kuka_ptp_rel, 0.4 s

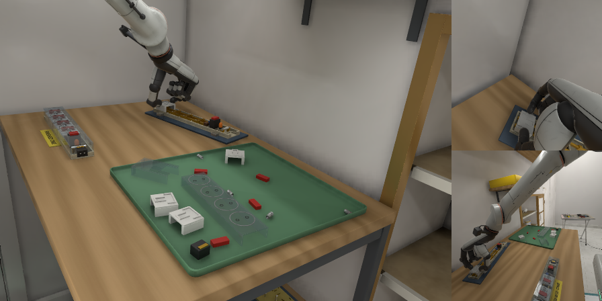R joints -18 25 102 32 22 -33, 669 285 30, -8 23 -97, 95 31 -1, 22, tips 24 37 155, 24 95 157, 9 64 89, -15 61 79, -31 60 72. Torso joints 404. Camera 207 -762 365, 51 77 -38, 85 -53 8

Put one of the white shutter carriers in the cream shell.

PTP_REL {A1 0.82, A2 0.61, A3 0.34, A4 6.22, A5 0.35, A6 -5.91}
GRIP(6.7)
